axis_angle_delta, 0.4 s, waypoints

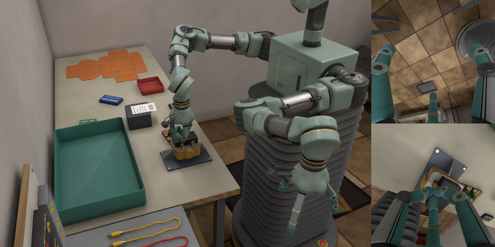R 528 -79 135, -1 -7 -100, -12 -99 7, 0, tips 0 -9 146, 6 5 146, -6 5 145. L 425 459 217, 0 0 -100, 0 -100 0, 142, tips 0 82 147, 71 -41 147, -71 -41 147. Base. Camera 942 894 903, -34 -76 -55, -90 43 -4

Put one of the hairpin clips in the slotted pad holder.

right position: 0.0 0.0 0.9; rotation: 0.86 -0.48 0.16 0.4; thumb: 0.0 1.0 -0.5; index: -0.9 -0.9 -0.7; middle: 0.8 -0.6 -0.5
left rotation: 0.91 -0.41 -0.07 0.2
base: 0.0 0.0 0.0
